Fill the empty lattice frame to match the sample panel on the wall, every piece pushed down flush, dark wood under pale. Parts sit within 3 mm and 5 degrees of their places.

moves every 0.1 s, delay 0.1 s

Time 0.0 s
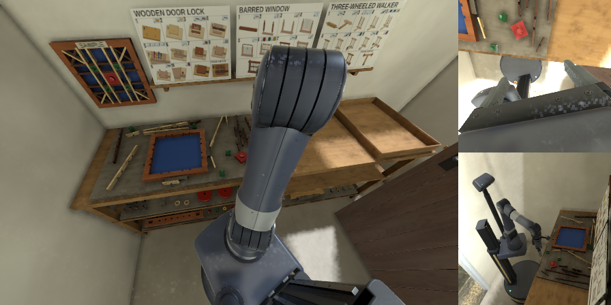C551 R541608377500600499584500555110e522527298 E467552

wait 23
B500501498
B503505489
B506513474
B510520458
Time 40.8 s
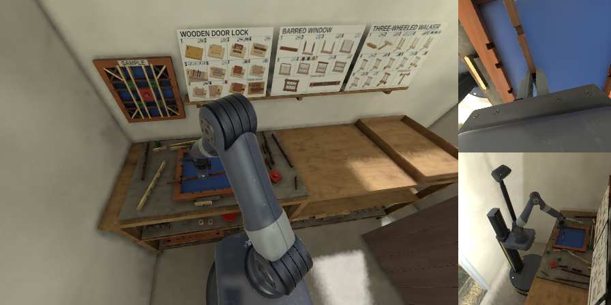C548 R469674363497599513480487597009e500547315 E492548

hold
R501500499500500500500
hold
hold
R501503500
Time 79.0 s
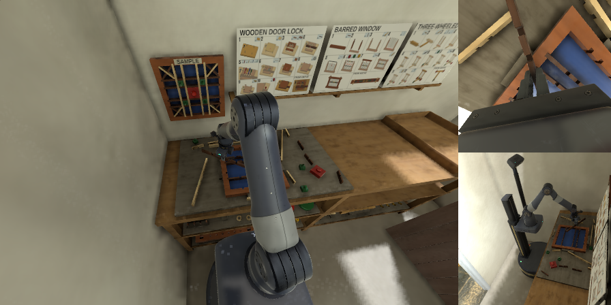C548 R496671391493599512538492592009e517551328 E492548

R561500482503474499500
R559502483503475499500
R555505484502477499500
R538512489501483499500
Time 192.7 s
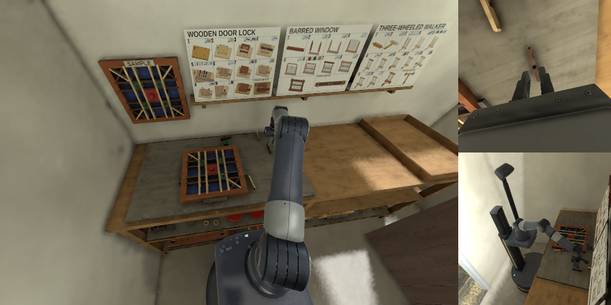C548 R566675426499600500599501512020e552582349 E492548

R498524500
R498527500
R499521500
R500512499
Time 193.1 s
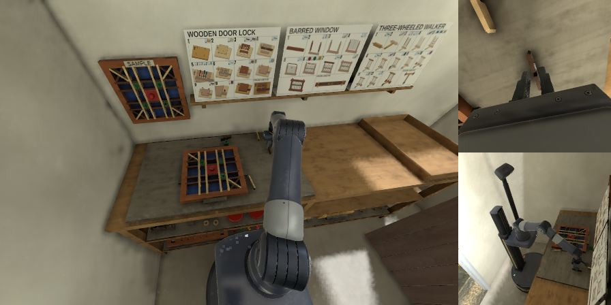C548 R566685426499600500599501512020e552587351 E492548

hold
hold
R500499498500500499480
hold
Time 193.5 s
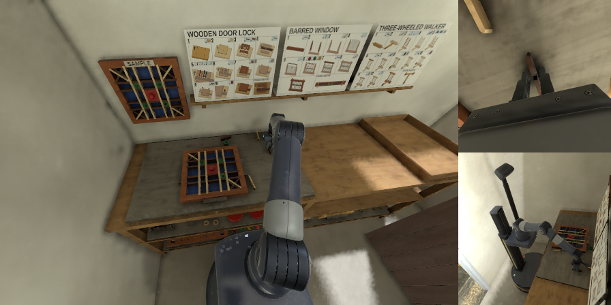C548 R566687426500600500599500512020e552589352 E492548

hold
hold
hold
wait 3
R500485500
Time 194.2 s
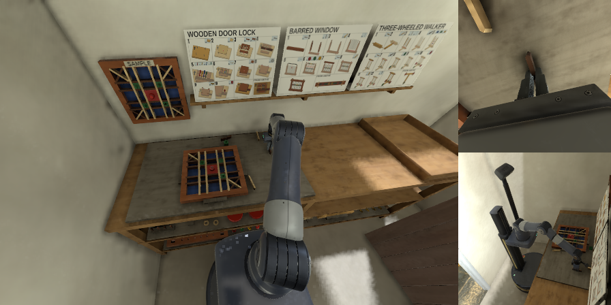C548 R566687426500600500599500512007e552588352 E492548

R497471499500499500500
R484465496500494500500
R467470492499489500500
R452481490498484500500
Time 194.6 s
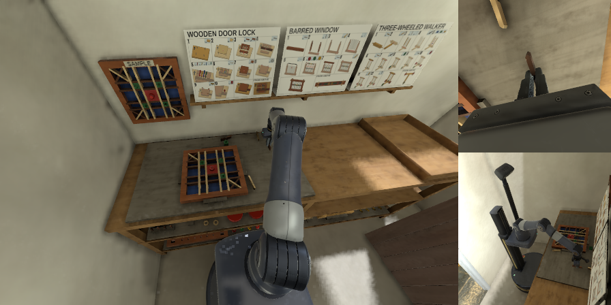C548 R561676425500600500598500518007e550582349 E492548

R442493488497480499500
R438499487497478499500
R438499487497478499500
R437499487497478499500
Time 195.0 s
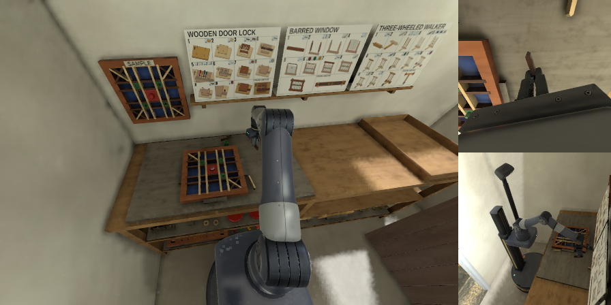C548 R536672420502600496588500547007e537574347 E492548

R438499487497478499500
R439500487498478499500
R444502488498480498500
R459510491499485499500
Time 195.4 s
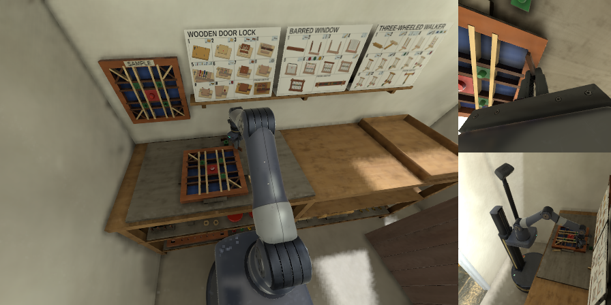C548 R509673415506600494568500573007e522572345 E492548

R477516495499492500500
R491511498500497500500
R498503499
hold
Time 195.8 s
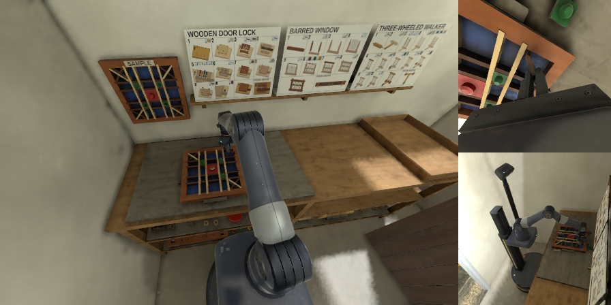C548 R500677413508599494559500580007e514576345 E492548

hold
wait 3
R502499500
hold
hold
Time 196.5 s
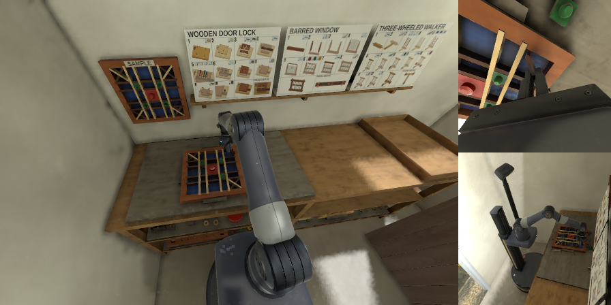C548 R500677413508599494560500580007e515575345 E492548

hold
R499501498500499501500
R497502498499499501500
R498504499
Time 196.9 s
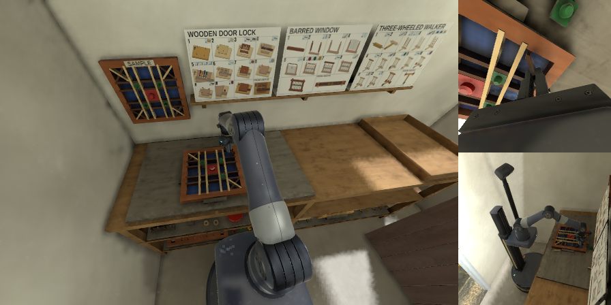C548 R500678413508600494559501581007e515575345 E492548

R499506499
R499504500501500501500
R498502501502500502500
R499502501503500504500
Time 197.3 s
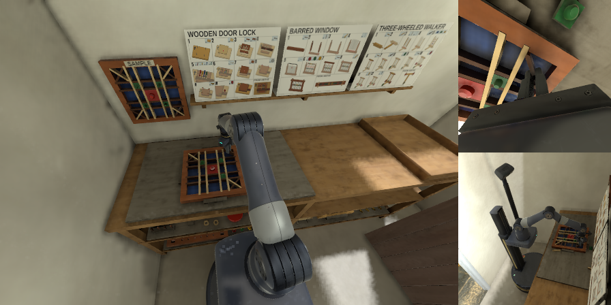C548 R499680413507600494559501581007e514577346 E492548

R500504500503500505500
R501507500503500505500
R502509500504500504500
R502510500
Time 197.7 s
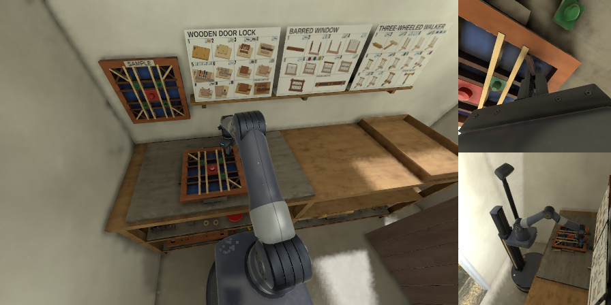C548 R499683413500600498559501581007e516576346 E492548

R502509500
R501506500
hold
hold
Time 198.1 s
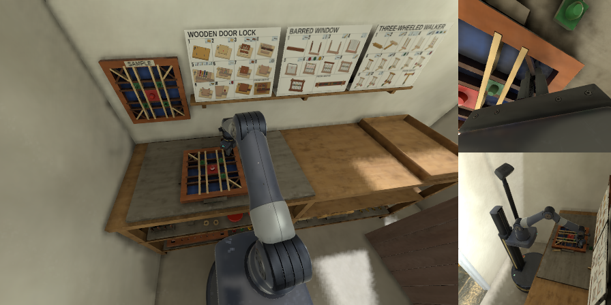C548 R500685413500600499559501581007e516576347 E492548

R501502500500500501513
hold
R501499500
R501494499
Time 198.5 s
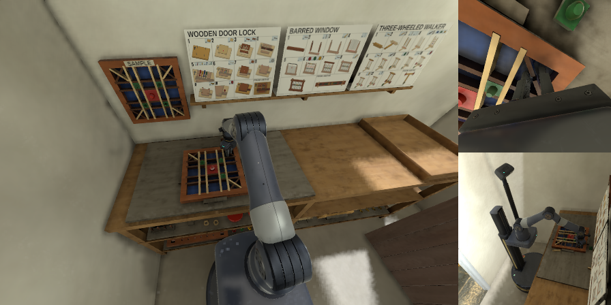C548 R500686413499600499559502581020e516577346 E492548

R501484499
R503474502501502500500
R516470511504507500500
R530474522507513501500
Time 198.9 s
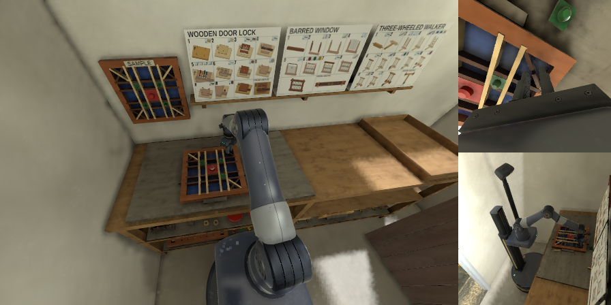C548 R501678414499600501561500579020e517573345 E492548

R540484532509519502500
R545495536510521503500
R548500537510522504500
R548499537511522505500
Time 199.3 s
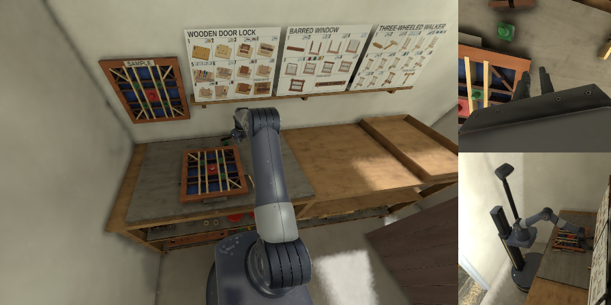C548 R518673429498599514581493559020e526572346 E492548

R547499537511522505500
R548499538511522506500
R546500537511520507500
R544500534510519507500
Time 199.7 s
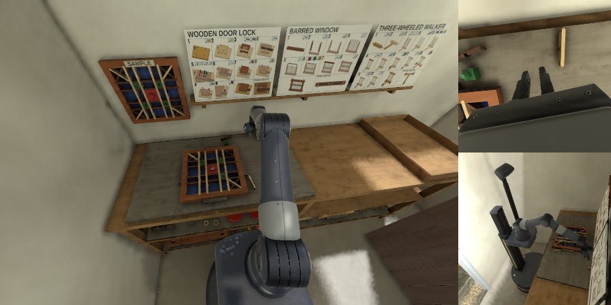C548 R539673446497595531596495528020e537579350 E492548

R532502526508514506500
R521505518505509504500
R510503509503505502500
hold
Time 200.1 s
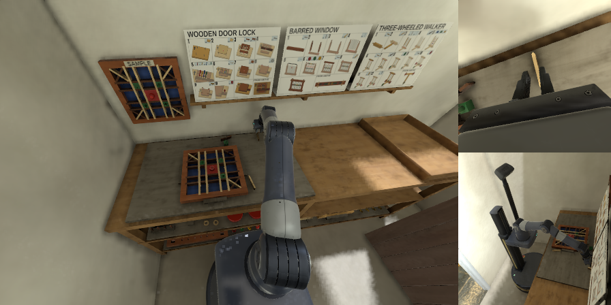C548 R551675456496592540600500509020e545590353 E492548

hold
hold
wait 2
R499499500
hold
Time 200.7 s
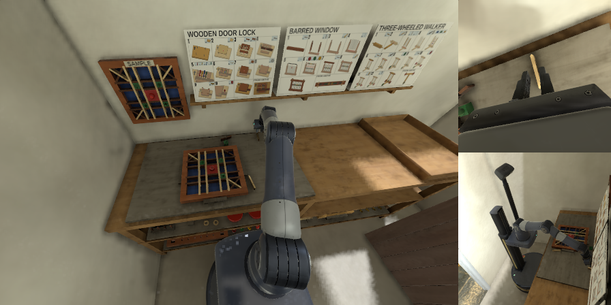C548 R551675456496591541600500508020e545590353 E492548

R499500499
hold
hold
hold
R500510505
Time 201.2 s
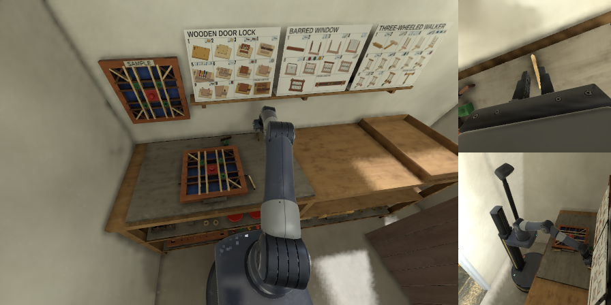C548 R551675457496591541600500508020e545591353 E492548

R500522511
R500526511
R500519509
R499510504
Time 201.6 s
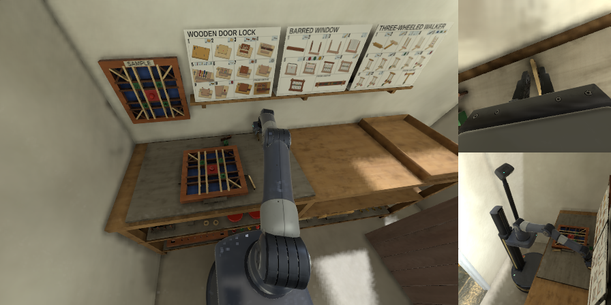C548 R551683460496591541600501508020e545602356 E492548

hold
R500498499
hold
hold
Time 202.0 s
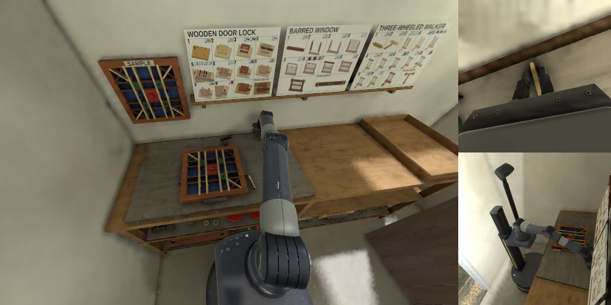C548 R550685461496591541600500508020e545606357 E492548

hold
R500499499500500500480
hold
hold
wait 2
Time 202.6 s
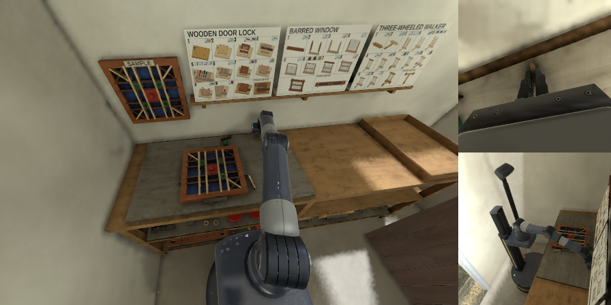C548 R551685461496591541600500508007e545606357 E492548

hold
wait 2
R500485497
R499471494
R490465485501504500500
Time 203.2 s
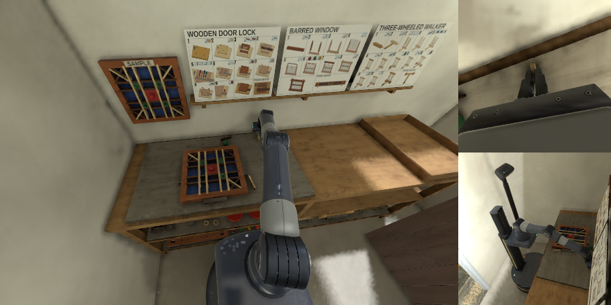C548 R550681461496591541600500508007e545604356 E492548

R477470475501510501500
R464480466502514503500
R457493460502517503500
R454499458502519503500
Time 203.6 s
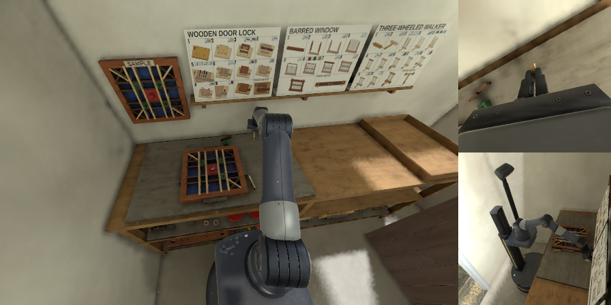C548 R539671450501590544600503492007e539580350 E492548

R454499458503519503500
R454499458503519503500
R454499458503519502500
R455500459504519502500
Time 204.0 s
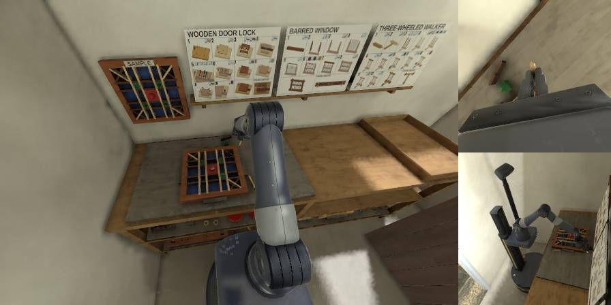C548 R519670431510588547593508465007e525565341 E492548

R458502462504518502500
R471509472503513502500
R484515484501508501500
R494512493
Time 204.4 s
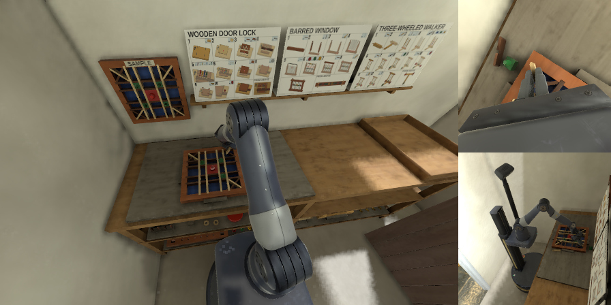C548 R504673417519586548583512446007e513560334 E492548

hold
hold
R501499499
R501497499
R501486499
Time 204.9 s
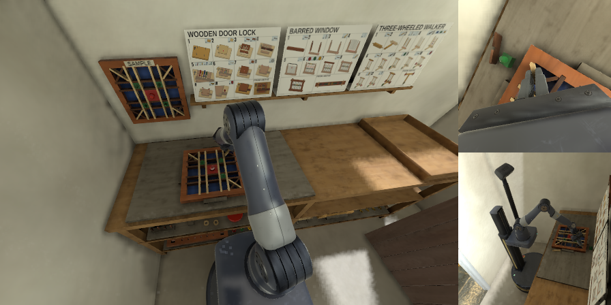C548 R503675417520586547582511445007e511561335 E492548

R501477499
R501482499
hold
hold
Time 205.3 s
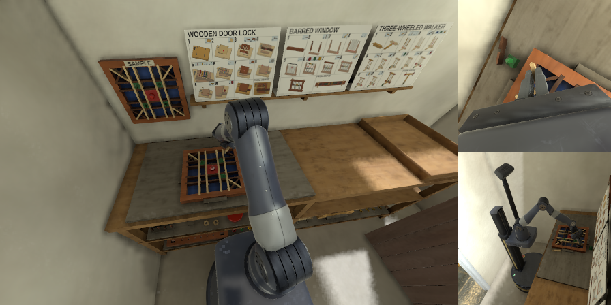C548 R503669417520586547583511445007e512558332 E492548

R500499499
R501499499500499500500
R506499501499492500500
R512500502498483499500
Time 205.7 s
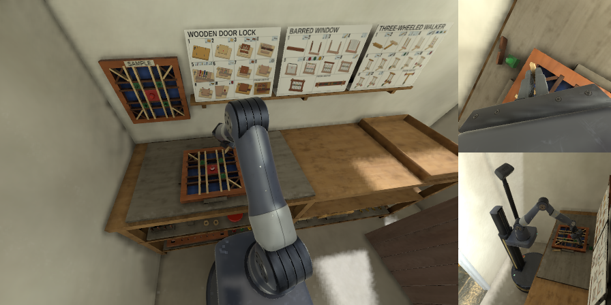C548 R503669417519586547584511446007e512558332 E492548

R516500503497477499500
R517500503497475498500
R517500503497475498500
R517500503497474498500
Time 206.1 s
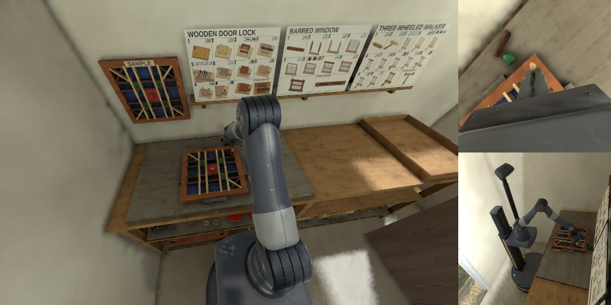C548 R509669418505588547597507477007e519556333 E492548

R517500503497473497500
R518501502498472497500
R519506502498471496500
R520511503498469495500
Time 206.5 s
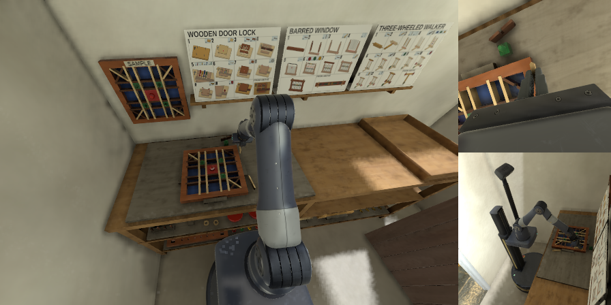C548 R517670420490590543599503516007e528556334 E492548

R515521502498477497500
R507530500500489499500
R502528499
R501518499
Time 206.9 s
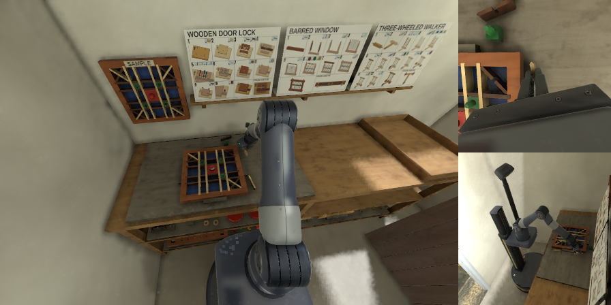C548 R522680421482591537591501542007e534563340 E492548

R500510499
R500508499
R500505499
hold
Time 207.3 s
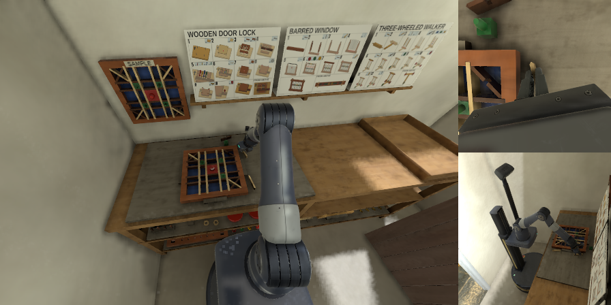C548 R522685421482591537591500542007e534567343 E492548

hold
R500502499500499500513
hold
R501499499
R501494499
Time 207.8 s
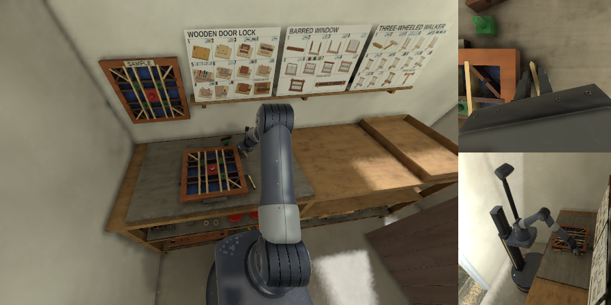C548 R522686421482591537590501543020e534567343 E492548

R500483499
R500473499497500499500
R499473498486500494500
R500481498475500488500
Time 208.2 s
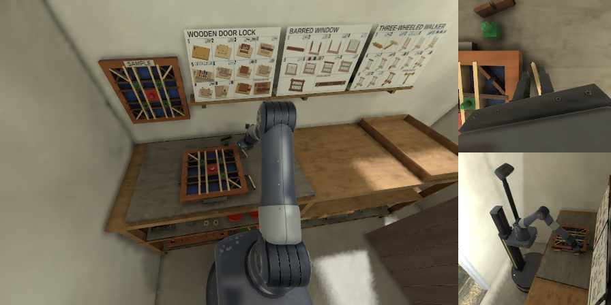C548 R522679421482592536590501543020e534563341 E492548

R503490498475500487500
R504497498480501490500
R501501498489501495500
R500500499496500498500
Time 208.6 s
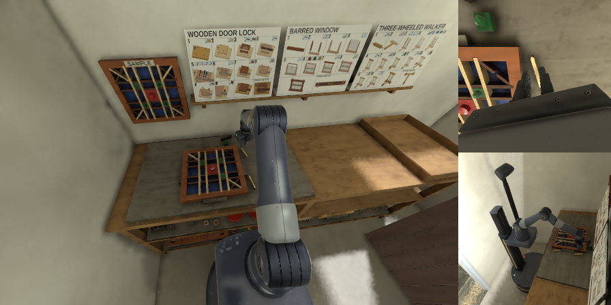C548 R522674420498600504590500543020e529571345 E492548

hold
hold
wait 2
R501500499
R501501500
